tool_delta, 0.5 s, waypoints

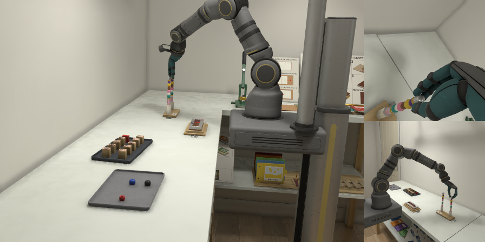R -38 204 1752, 0 100 -1, -15 1 99, 8, tips 10 29 104, 20 48 106, 6 50 106. Base. Camera 1174, 1 23 97, 100 -3 0

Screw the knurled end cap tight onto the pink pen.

R498501498499499380511t502495500i500507500m499505499 B500500500
